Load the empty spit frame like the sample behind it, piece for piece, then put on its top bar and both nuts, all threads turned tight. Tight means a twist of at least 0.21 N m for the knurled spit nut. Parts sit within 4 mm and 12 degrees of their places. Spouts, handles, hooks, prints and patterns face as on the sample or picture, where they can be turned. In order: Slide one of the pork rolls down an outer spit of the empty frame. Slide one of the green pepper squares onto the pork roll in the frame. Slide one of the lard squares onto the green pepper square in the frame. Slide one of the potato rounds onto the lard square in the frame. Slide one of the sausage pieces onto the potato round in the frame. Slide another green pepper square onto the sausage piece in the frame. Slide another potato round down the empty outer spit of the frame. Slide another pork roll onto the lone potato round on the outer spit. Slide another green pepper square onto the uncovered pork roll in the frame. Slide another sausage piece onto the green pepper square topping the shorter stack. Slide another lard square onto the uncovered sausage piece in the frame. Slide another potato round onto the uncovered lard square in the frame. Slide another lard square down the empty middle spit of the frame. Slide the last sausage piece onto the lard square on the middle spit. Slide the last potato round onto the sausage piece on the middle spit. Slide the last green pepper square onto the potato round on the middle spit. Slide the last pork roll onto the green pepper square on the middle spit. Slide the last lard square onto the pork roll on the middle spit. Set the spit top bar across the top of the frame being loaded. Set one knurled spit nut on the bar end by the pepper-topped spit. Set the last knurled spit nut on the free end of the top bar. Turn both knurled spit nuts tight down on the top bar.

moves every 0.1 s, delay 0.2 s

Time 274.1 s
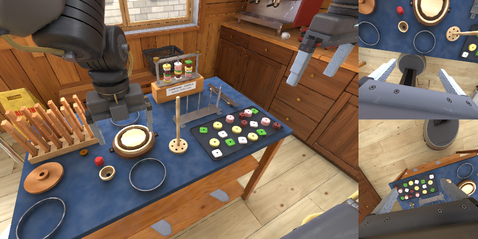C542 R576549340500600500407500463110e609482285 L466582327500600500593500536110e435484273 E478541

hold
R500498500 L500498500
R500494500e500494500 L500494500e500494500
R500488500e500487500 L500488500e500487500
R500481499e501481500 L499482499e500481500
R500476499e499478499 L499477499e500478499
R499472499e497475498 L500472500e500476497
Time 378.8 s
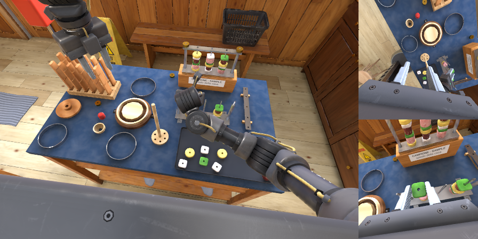C558 R514652377512571570599500483036e565623292 L443589346500600500572500569044e393499315 E507558

R500522500
R500528500
R500534500
R500539500
R500539500e488511484
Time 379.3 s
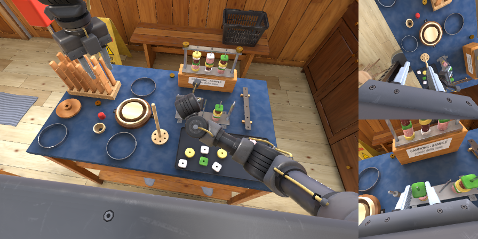C558 R514662377512570570599500483036e563627288 L443589346500600500572500569044e393499315 E507558

R500536500
R500528500
R500519500
R500510500
hold
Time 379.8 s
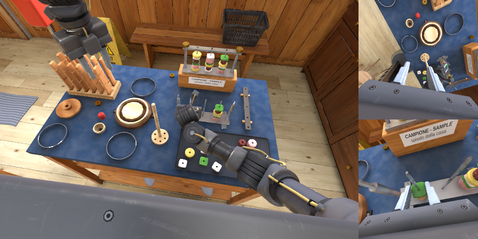C558 R514677377512570570599500483036e558630283 L443589346500600500572500569044e393499315 E507558

R500504500499499500500
R500504500
hold
R500503500
R500500500
R500498500499500500510
R500498500500500500507
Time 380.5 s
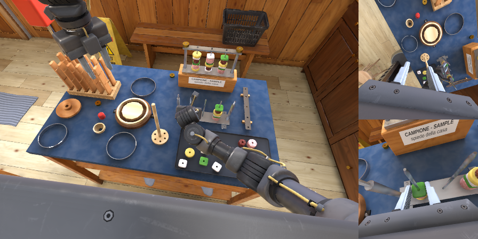C558 R514677377511571570599500484036e558630283 L443589346500600500572500569044e393499315 E507558

hold
hold
R500497494
R498493485
R501489473500502500500
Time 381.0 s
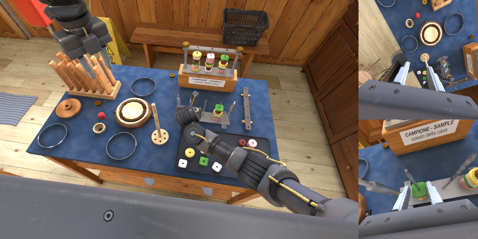C558 R514676377511570570599500484043e559630283 L443589346500600500572500569044e393499315 E507558

R508485461500506500500
R523489458500513500497
R540499464499520500500
R553506471499525500500e524468536
R557507476499527500500e527465535
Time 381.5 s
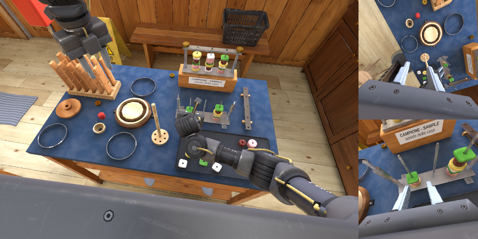C558 R520671360519570569596501472043e571626289 L443589346500600500572500569044e393499315 E507558

R560506476499528499500e530469525
R560506474499528499500e529479513
R559505473499528499500e529488503
R559505473499528499500e531495495
R555505475500527500500e532501487
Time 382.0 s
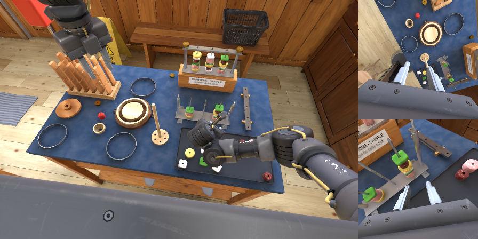C558 R548675346548571552573501432040e586613298 L443589346500600500572500569044e393499315 E507558

R551505477500524500500e532505481
R542504481500520499500e528507479
R529501487500514499500e521507481
R515500493500507500500e512507486
R506501497500503500500e506505491
